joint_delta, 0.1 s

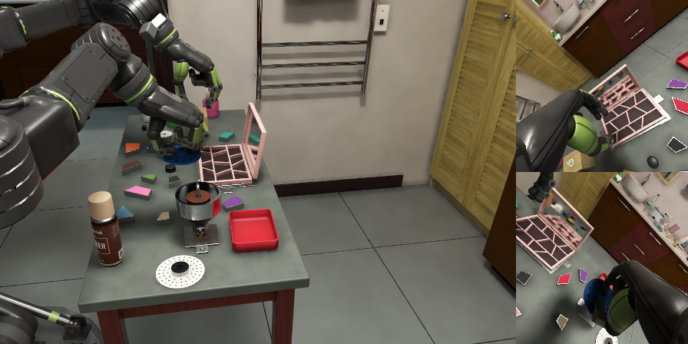R joints 87 14 -81 104 -126 85 -112, 468 66 140, 1 0 -100, 94 35 1, 6, tips 18 32 106, 18 61 108, 7 44 65, -10 41 58, -21 40 52. L joints 101 71 -93 122 65 -78 65, 462 301 160, -1 0 -100, -98 -19 1, 34, tips 15 -23 124, 24 -71 125, 7 -71 125, -10 -40 66, -21 -39 60. Torso joints 226. Base. Camera 614 -612 482, -2 88 -48, 100 2 1

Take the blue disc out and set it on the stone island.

R492459487497500464464494t500503498i501494497m500500499r499501499l500501499 L500499500500500500500501t500500500i500500500m500500500r500500500l501500500 B500500500
